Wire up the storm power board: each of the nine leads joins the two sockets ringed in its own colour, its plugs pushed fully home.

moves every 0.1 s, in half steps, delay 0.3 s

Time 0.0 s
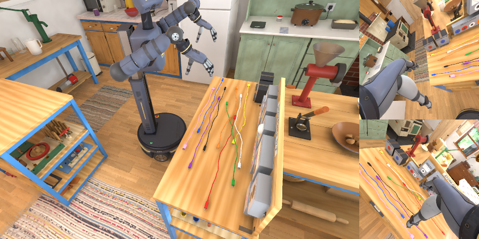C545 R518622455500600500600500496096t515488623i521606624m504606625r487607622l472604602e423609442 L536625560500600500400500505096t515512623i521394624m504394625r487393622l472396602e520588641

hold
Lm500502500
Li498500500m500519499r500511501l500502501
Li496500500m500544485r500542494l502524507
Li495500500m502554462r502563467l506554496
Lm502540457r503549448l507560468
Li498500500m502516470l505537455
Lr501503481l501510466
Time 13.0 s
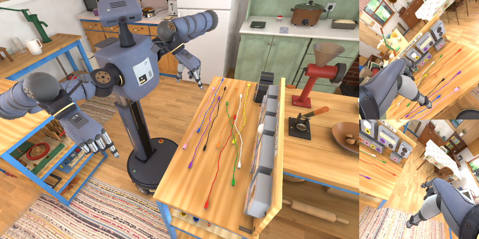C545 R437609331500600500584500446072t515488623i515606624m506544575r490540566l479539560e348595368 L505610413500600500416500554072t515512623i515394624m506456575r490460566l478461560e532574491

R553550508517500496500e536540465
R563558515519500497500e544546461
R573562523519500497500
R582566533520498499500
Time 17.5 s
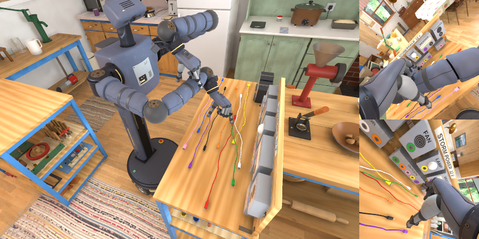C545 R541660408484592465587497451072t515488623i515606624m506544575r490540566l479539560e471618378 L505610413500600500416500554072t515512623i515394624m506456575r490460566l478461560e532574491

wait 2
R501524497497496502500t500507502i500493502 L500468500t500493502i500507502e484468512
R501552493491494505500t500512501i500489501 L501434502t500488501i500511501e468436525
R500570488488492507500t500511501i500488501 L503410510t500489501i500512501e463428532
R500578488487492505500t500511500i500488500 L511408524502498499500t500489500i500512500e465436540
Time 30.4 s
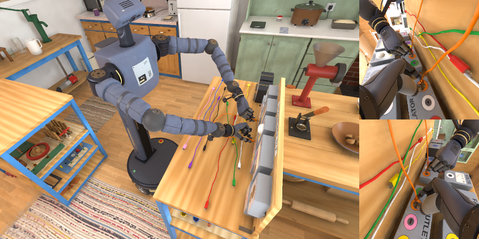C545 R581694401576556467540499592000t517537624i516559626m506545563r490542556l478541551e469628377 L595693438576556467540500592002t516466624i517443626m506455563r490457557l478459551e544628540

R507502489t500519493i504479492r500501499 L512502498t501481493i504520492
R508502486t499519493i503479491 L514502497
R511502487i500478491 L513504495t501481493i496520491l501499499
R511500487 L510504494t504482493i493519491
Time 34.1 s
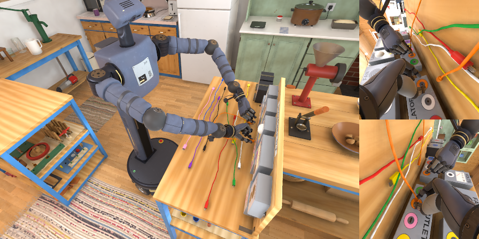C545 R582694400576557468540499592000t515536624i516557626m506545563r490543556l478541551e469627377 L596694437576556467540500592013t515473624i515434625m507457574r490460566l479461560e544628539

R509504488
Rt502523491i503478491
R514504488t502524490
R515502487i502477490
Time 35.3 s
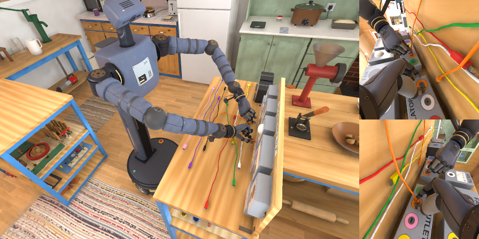C545 R582694400576557468540499592000t514536624i518557626m506545563r490543556l478541551e470627378 L597694437576556467540500592013t515473624i515434625m507457574r490460566l479461560e544629539

R506502494t502518493i502482492
R504502495t503517494i503483493
hold
Rt502516495i501484494
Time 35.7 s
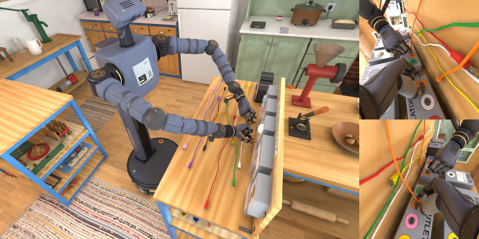C545 R582694400576557467540499592000t513536624i516557626m506545562r490543556l478541551e470628378 L597694437576556467540500592013t515473624i515434625m507457574r490460566l479461560e544629539

hold
Ri503485495
Rt502512496i502489496
Rt500504499i500496499
Rt500499500i499501500
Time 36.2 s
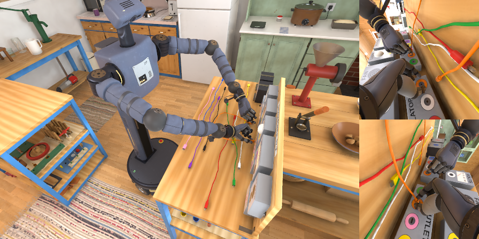C545 R582694400576556467540499592001t513535624i516557626m506545562r490543556l478541551e469628377 L597694437576556467540500592013t515473624i515434625m507457574r490460566l479461560e544629539

Rt500498500i499502500
Rt500497500i499503500
Rt500496500i499503499 L500500500
Rt501494500i499508499m500499505r500498504l500499502
Rm500499504r500499504l500498505
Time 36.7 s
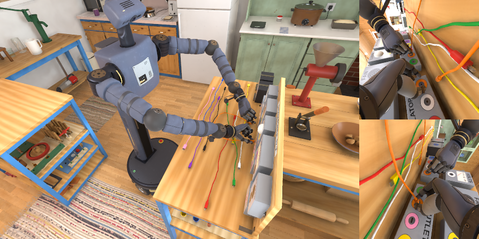C545 R582694400576556467540499591003t513534624i516559626m506545562r490543556l478541551e469628378 L597694437576556467540500592013t515473624i515434625m507457574r490460566l479461560e544629539

Rt502497500i500504500m500499508r500498507l500499504
Rm500500505r500500504
Rm500501504r500500503l501500502
Ri500499500m500500502r500500502
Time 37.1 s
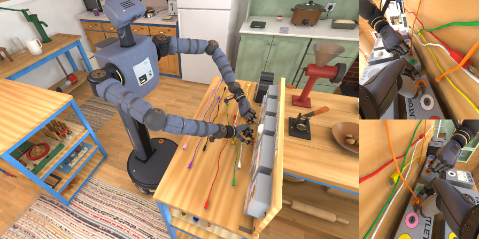C545 R583694399576556467541500591012t514528624i515567625m506544566r490542559l478540554e470628378 L597694437576556467540500592013t515473624i515434625m507457574r490460566l479461560e544629539

Rm500500502r500500502l500500502
Rm500500502r500500502l500500502
Rm500500502
Rr500499501
hold
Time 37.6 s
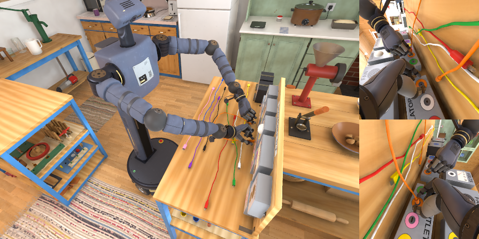C545 R583694399576556467541500591013t515527624i515567625m507544572r490541565l478540558e470628378 L597694437576556467540500592013t515473624i515434625m507457574r490460566l479461560e544629539

Rl500499501
R497500502499496498500
R492502502498492497500
R490504503497492495500
R490502503498494497500
R494502501499496498500
hold
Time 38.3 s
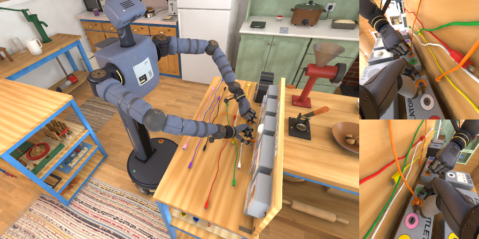C545 R582695400577555469538500593013t515527624i515567625m507544574r490540566l478539560e469629377 L597694437576556467540500592013t515473624i515434625m507457574r490460566l479461560e544629539

hold
R498500501
Rt500504500i500496500
hold
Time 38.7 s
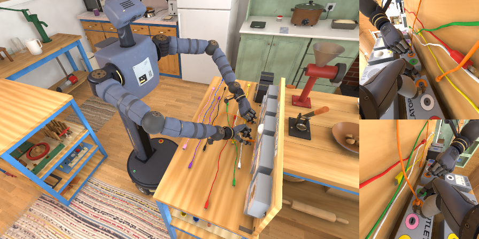C545 R581695400579553470535500594013t515527624i515567625m507544574r490540566l478539560e467630376 L597694437576556467540500592013t515473624i515434625m507457574r490460566l479461560e544629539

R500500500t500504500i500495500
R500500500500498500500t500504500i500495500
Rt500504500i500495500
Rt500504500i501495500
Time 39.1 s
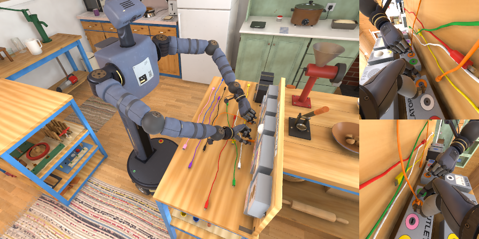C545 R581695400579553470535500594008t515530624i515564625m507544574r490540566l478539560e467630375 L597694437576556467540500592013t515473624i515434625m507457574r490460566l479461560e544629539

Rt500504500i501495500
R500500500t500503499i501496499
Rt501510497i502490496m500500498r500500498l501501498
Rt502516494i503484493m500500497r500500497
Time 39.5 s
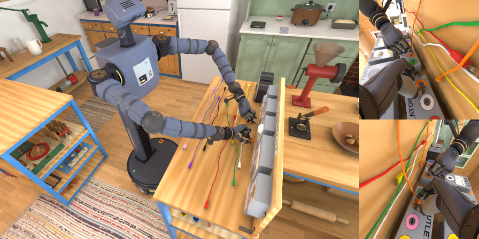C545 R581695400580553471534500594002t515534625i516559626m507544574r490540566l478539560e468630376 L597694437576556467540500592013t515473624i515434625m507457574r490460566l479461560e544629539

Rm500500497r500500497l501501497
Rt502517494i502484494m500500497r500500497
Rm500500497r500500497l500500498
Rt501511496i501489496m500500497r500500497l500500498
Rt501507498i500493498m500500497r500500497l500500498
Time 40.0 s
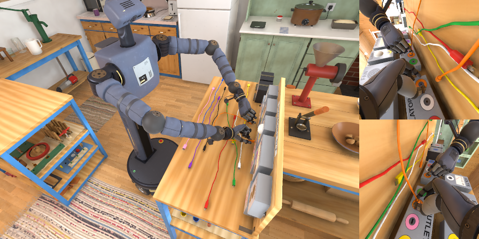C545 R581695400579553471534500594000t515535624i517557625m507544571r490540563l479540557e468630376 L597694437576556467540500592013t515473624i515434625m507457574r490460566l479461560e544629539

R501498502501502502500t501511497i501488496m500500497l500501498
R503496501502506508500t502516495i502484494m500500497r500501498l500501498
R504494500505508513500m500500497r500501498l500501498
R506492499505510513500t502518494i503483494m500501498l500501498
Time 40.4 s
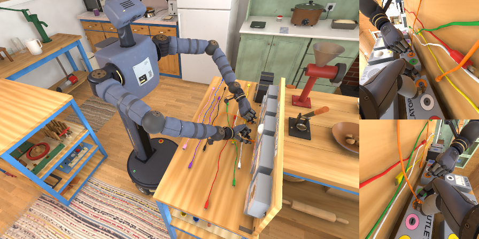C545 R581695400579553471534500594001t515535624i517558625m507544567r490540560l479540555e468630376 L597694437576556467540500592013t515473624i515434625m507457574r490460566l479461560e544629539

R508492498503508510500t503521492i504480492r499501498
Rt503525490i505477489m500501499
Rt502528487i502473486r500501499l500500499
Rt502531486i501470484r500502499
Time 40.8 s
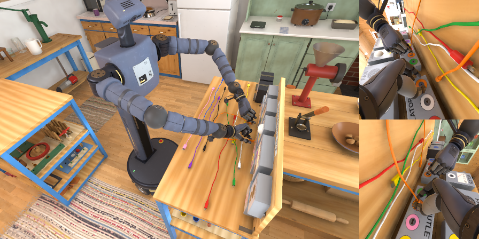C545 R581695401574560469539500592001t516535624i516557625m507544564r490541557l478541552e471624379 L597694437576556467540500592013t515473624i515434625m507457574r490460566l479461560e544629539

R504498495500500500500t504534483i506468482
Rt505534482i507467481
hold
R505500493500498500500t505534483
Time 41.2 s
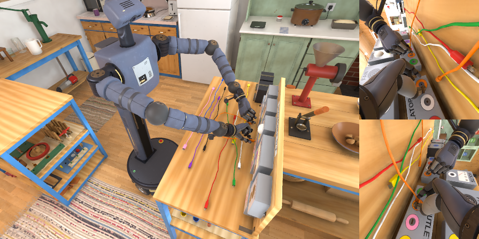C545 R581694401572562468540500592000t515536624i516557625m507545563r490542556l478542551e472622380 L597694437576556467540500592013t515473624i515434625m507457574r490460566l479461560e544629539

R507500489499492498500
R511498487499490498500
R514498485499494498500
hold
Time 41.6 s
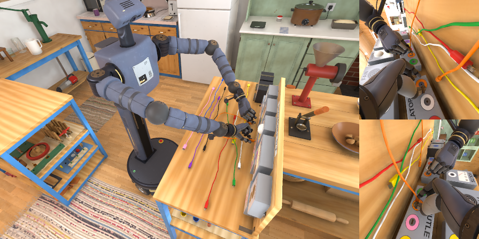C545 R581695401572563469539500592000t516536624i516557625m507545563r490543555l478542551e473621380 L597694437576556467540500592013t515473624i515434625m507457574r490460566l479461560e544629539

R513498486499500498500
hold
R513500486
hold
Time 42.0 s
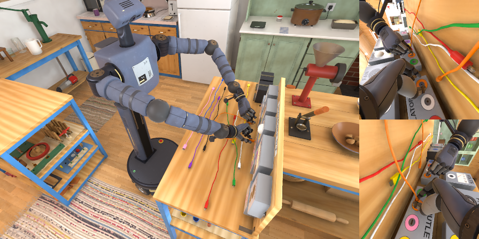C545 R582694401574562473534500594000t518536624i516557625m507545563r490543555l478542551e474621382 L597694437576556467540500592013t515473624i515434625m507457574r490460566l479461560e544629539

hold
R512500484501498502500t501534483
R512498481500496504500e510500513
R515498482499496503500
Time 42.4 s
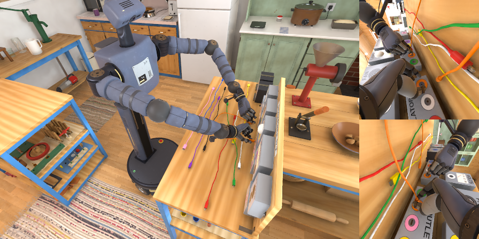C545 R582694401574562474534500594000t519536624i516557625m507545563r490543555l478542551e474621382 L597694437576556467540500592013t515473624i515434625m507457574r490460566l479461560e544629539

R517498481500496500500
hold
hold
hold
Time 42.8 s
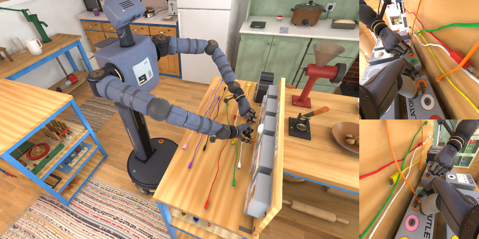C545 R582694401573564477530500595000t519536624i516557625m507545563r490543555l478542551e475620384 L597694437576556467540500592013t515473624i515434625m507457574r490460566l479461560e544629539

R517498481498502501500
R516498479499500503500
R518498478
R519498477500498500500e501516511
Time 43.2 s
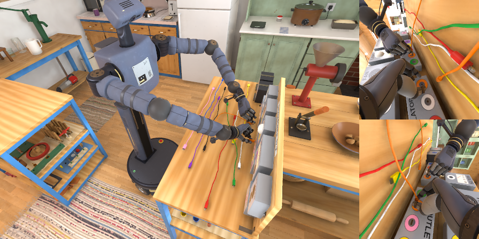C545 R582694400573565479528499596000t519536624i516557625m507545563r490543555l478542551e475621384 L597694437576556467540500592013t515473624i515434625m507457574r490460566l479461560e544629539

R519498477
hold
hold
hold
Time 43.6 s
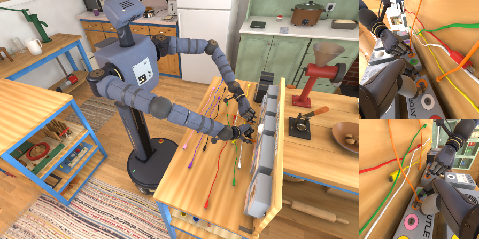C545 R583694400572566481526499597000t520537624i516557625m507545563r490543555l478542551e476621386 L597694437576556467540500592013t515473624i515434625m507457574r490460566l479461560e544629539

R509500488
R505500493
R501500497
R496500500499502498500e487500482
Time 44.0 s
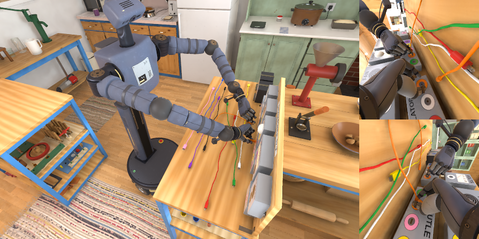C545 R583694400572567482526499597000t520537624i516557625m507545563r490543555l478542551e476622386 L597694437576556467540500592013t515473624i515434625m507457574r490460566l479461560e544629539

R497500502
Rt501531485i506469483
Rt501527487i506472486
Rt500522491i504477490
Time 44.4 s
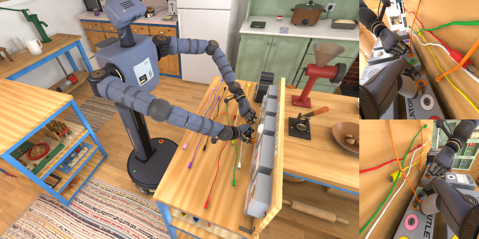C545 R582694400573566480527499596000t518537624i516557625m507545563r490543555l478542551e475621384 L597695437576556467540500592013t515473624i515434625m507457574r490460566l479461560e544629539

Rt500518493i503481492 Lt500501501
Rt500507498i501493498 Lt501496500i501505499r500500499l500500499
Rt500499500i500501500 Lt500499500i500501500r499500500l500499500
Rt500498500i500502500 Ll500499500
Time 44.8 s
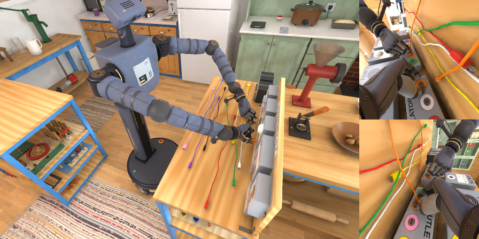C545 R582694400573566480527499596000t518536624i516557625m507545563r490543555l478542551e474621383 L597694437576556467540500592013t515473624i515434625m507457574r490460566l479461560e544629539

Rt500498500i500503500 Ll500500501
Rt500497500i500503500
Rt499494500i500506500m500498503r500498504l501499504
Rt498495500i499505500m500499503l500499503
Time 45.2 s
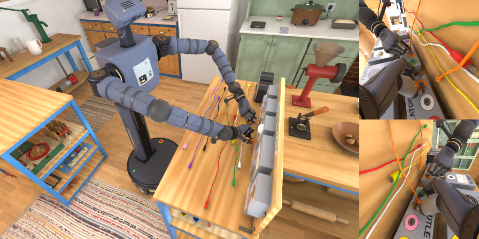C545 R582694400573566480527499596004t518533624i516560626m507545563r490543555l478542551e474621383 L597694437576556467540500592011t515472624i515435625m507457574r490460566l479460560e544629539

Rt498497500m500499507r500498507l501498506
Rt498499500m500500504r500500504l500499503
R494498501r500500504l500500503 L497498502
R471494510m499500502l500500502 L480494509
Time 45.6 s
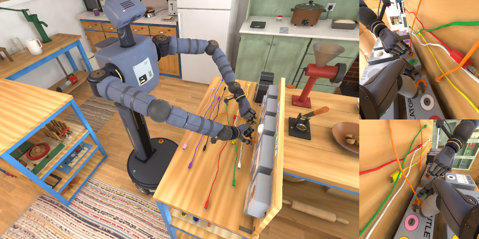C545 R582694400573566480527499596011t517528624i515566626m507544566r490541559l478541554e474621383 L597694437576556467540500592012t515472624i515435625m507457574r490460566l479461560e544629539

R446482519r500500502 L459488516501502502500
R428460527499502498500m500500502r500500502 L451476523503508505500
R421442531m500500502l501500501 L457466525507512512500
R424428529498504497500m500500502r500499501 L473466522510516517500
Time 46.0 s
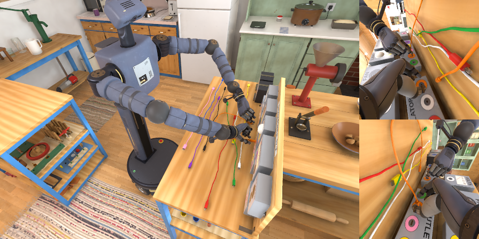C545 R578694402573566480527500596012t515528624i515566626m506543570r490541564l478540558e473620380 L594694438576556467540500592012t515472624i515435625m507457574r490460566l479461560e544628541

R433420524500504496500m500500502 L492470518510518522500
R440414520500504496500m500500502 L506474515511518524500
R446412519498506497500 L513476511512518521500
R453412515498506497500 L518486508512518521500e506466462
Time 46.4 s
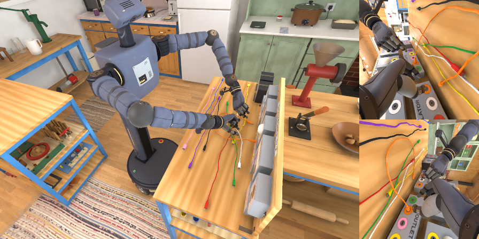C545 R562680407574563477530500596012t515528624i515566626m506543572r490541566l479539559e461609366 L586688443567565463549500587012t515472624i515435625m507457574r490460566l479461560e544615545

R461418513499506494500 L522500506512518521500e507496464
R468448509499506494500 L523520501509512516500e509524467
R474482508498506497500e482494489 L524532493506508510500e506538469
R486512503498504497500e493516492 L519532494e509538476
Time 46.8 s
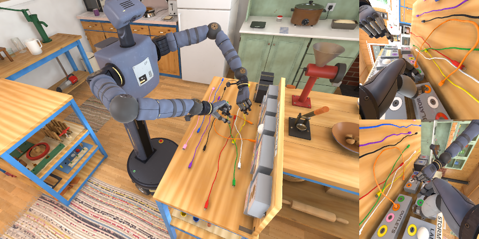C545 R551661410575560473533500594012t515528624i515566626m506543574r490540566l479539559e451596360 L589684445550577461560502580012t515472624i515435625m507457574r490460566l479461560e545603538

R496526500e501530493 L516526496501502502500e503530485
R498522501 L507514496
hold
hold
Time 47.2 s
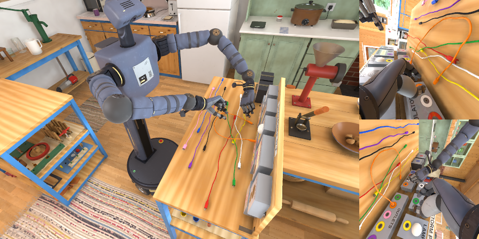C545 R547658412576557470537500593012t515528624i515566626m506543574r490540566l479539559e447594357 L593690444542582461564503577012t515472624i515435625m507457574r490460566l479461560e547609532

R500500500
hold
hold
L499498503
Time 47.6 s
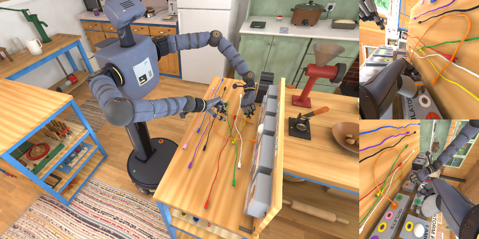C545 R547660412576557470537500593012t515528624i515566626m506543574r490540566l479539559e447597357 L593691444542582461565503576012t515472624i515435625m507457574r490460566l479461560e547611531

hold
hold
hold
hold
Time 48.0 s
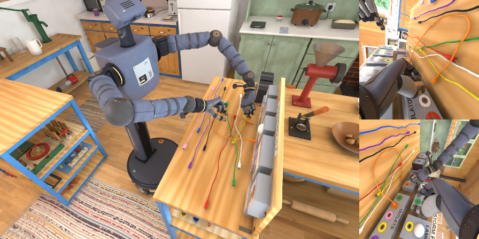C545 R547660412576557470537500593012t515528624i515566626m506543574r490540566l479539559e447597357 L593691444542582461565503576012t515472624i515435625m507457574r490460566l479461560e547611531

L497518499490500490500
L494538501481500479500
L494546506478498473500
L496544505477498472500
L498542504480498477500
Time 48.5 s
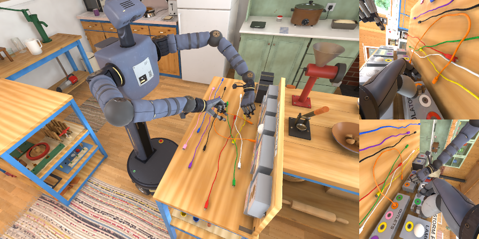C545 R547660411576557470537500593012t515528624i515566626m506543574r490540566l479539559e447597357 L593692444545579459565503576012t515472624i515435625m507457574r490460566l479461560e547613533

L497538502486498483500
L498530501491500489500
L498524501
L500512500
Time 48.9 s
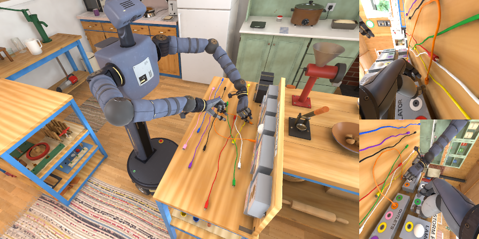C545 R547660412576557470537500593012t515528624i515566626m506543574r490540566l479539559e447597357 L593701444558563448564503577012t515472624i515435625m507457574r490460566l479461560e543629542

hold
L500504500
Lt502500501
Lt502497500i500504500
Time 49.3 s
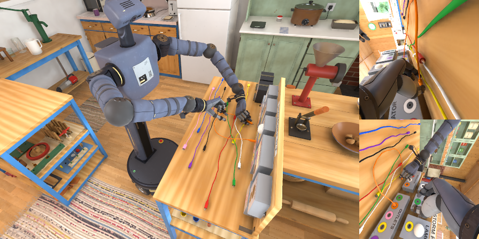C545 R547660412576557470537500593012t515528624i515566626m506543574r490540566l479539559e447597357 L593706445562557446564503577012t514472624i515435625m507457574r490460566l479461560e541636542

L500502500t502495500
Lt502495500i501505500
Li501506500
Lt502496500i501506500
L500502500t501495500i501507500
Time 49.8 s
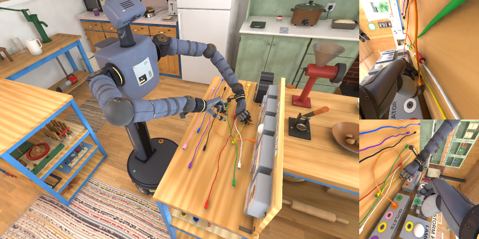C545 R547660412576557470537500593012t515528624i515566626m506543574r490540566l479539559e447597357 L593706445562557446564503577008t514469624i515437626m507457574r490460566l479461560e541636543

Li501508499
Lt501497499i501506498l500500499
Lt502491497i502512496m500500498r500500498l500500498
Lt502484494i503517493m500500497r501500497l501500497
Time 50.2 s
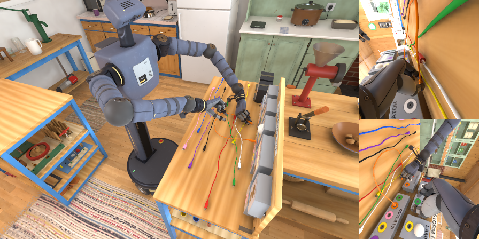C545 R547660412576557470537500593012t515528624i515566626m506543574r490540566l479539559e447597357 L593706444562557446564503576002t514466625i516441627m507457574r490460566l479461560e541636542

Lt502482494i503518493m500500497
Li503519493m500500497r500500497l501499497
Lm500500497r500500497
R501500497 L498498501m500500497r500500497l500500498
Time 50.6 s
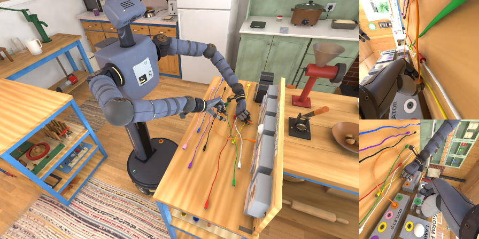C545 R547660412576557470537500593012t515528624i515566626m506543574r490540566l479539559e447597357 L593706444562557446564503576000t515465624i516443626m507456572r490460564l479461558e541636542

R507504484 L498472501500498500500m500500497r500500497l500500498
R513508467 L496440500t502485495i503516494m500500497l500500498
R517518458 L483414503500494500500t502490497i502511496m500500497r500499497l500499498
R522530458 L470404503502490499500t501492498i501509497m500500497l500499498
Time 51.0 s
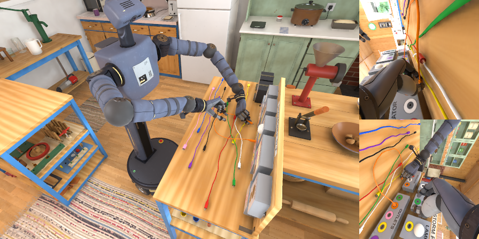C545 R547660411576557470537500593012t515528624i515566626m506543574r490540566l479539559e447597357 L593705445561558446564503577000t514465624i516443626m507456568r490460560l479460555e541635543

R523544464 L461400504502488499500m500499498
R525554472 L456402504502486499500r499499499l500499499
R525560479 L448408506502480499500r499498499
R522564485 L443418505502476499500t501490497
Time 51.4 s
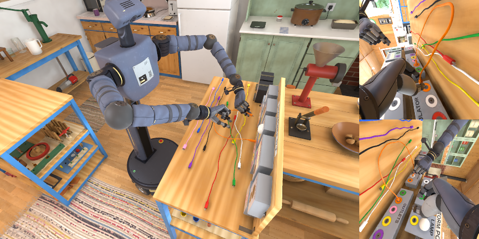C545 R551665402576557470537500593012t515528624i515566626m506543574r490540566l479539559e446600356 L589687445565557450560502580001t515466625i516443626m507456564r491459557l479459552e542623549

R519564489 L445458501503474501500
R520562491 L459506496503474501500t501488496i502511496m500500499
R526556490 L490556490502482499500t501490497i501510497
R531550489 L520586486t501491497i501509497
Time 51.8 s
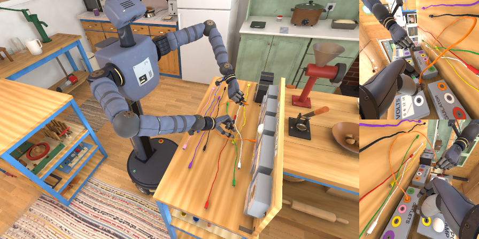C545 R557678398576557470537500593012t515528624i515566626m506543574r490540566l479539559e449612356 L578668447572557461547501588002t515466625i516443626m507455564r490458556l478458551e540604555

R534538487 L536592486t501490497
R534526487 L540582486t501489497i502512496
R533514488 L543558483t502487496i503513495
R528508489 L546536481t502485495i503515494
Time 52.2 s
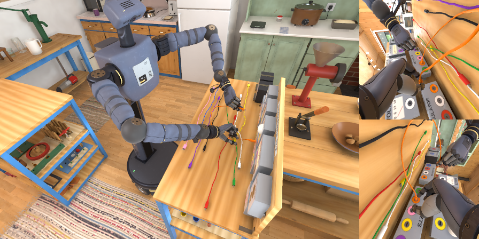C545 R562690396576557470537500593012t515528624i515566626m506543574r490540566l479539559e452623360 L577681445576558470537500593002t515466624i516443626m507455563r490458556l478458551e542609550

R524508489 L543520483t502483494i502516493r500499499
R518506492 L534512487t502488496i501511496l500500499
R510502497 L518504492t501491498i501508498
hold
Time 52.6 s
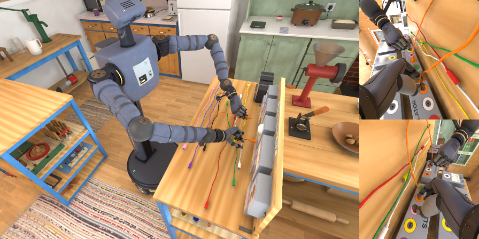C545 R569693393576557470537500593012t515528624i515566626m506543574r490540566l479539559e457626364 L587693441576558470537500593001t515465624i517444626m507455563r490458556l478458551e543622545

Li501509497r500500501l501500501
hold
L500500500
hold
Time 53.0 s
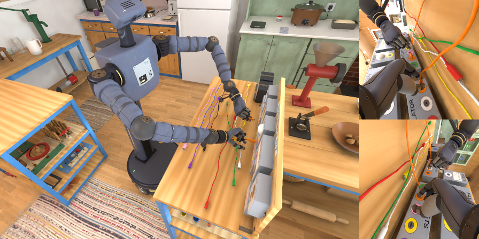C545 R571694393576557470537500593012t515528624i515566626m506543574r490540566l479539559e459627366 L590694440576557469537500593002t515465625i516442626m507455563r490457556l478458551e544624542

L505502497497500495500
L512508493493502483500
L518510495494504481500
R500500500 L517506497t502490497i502510497
